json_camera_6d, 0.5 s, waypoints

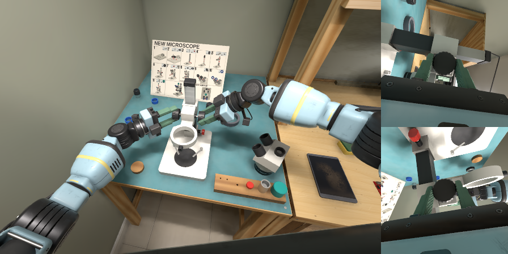R 49 -37 668, -74 34 59, -19 73 -65, 44. L -63 -51 682, 85 -40 34, -1 -66 -75, 44. Base. Head -6 47. Camera 647, 0 -68 -73
{"right": {"position": [0.049, -0.037, 0.668], "rotation": [0.651, 0.592, 0.475, -0.189, 0.732, -0.654], "gripper": 0.044}, "left": {"position": [-0.063, -0.051, 0.682], "rotation": [-0.520, -0.636, 0.571, -0.011, -0.663, -0.749], "gripper": 0.044}, "base": [0.000, 0.000, 0.000], "head": [-0.100, 0.820]}

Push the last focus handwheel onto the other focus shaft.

{"right": {"position": [0.043, -0.036, 0.670], "rotation": [0.652, 0.592, 0.474, -0.190, 0.733, -0.653], "gripper": 0.036}, "left": {"position": [-0.056, -0.051, 0.681], "rotation": [-0.517, -0.636, 0.573, -0.014, -0.663, -0.749], "gripper": 0.036}, "base": [0.000, 0.000, 0.001], "head": [-0.100, 0.820]}
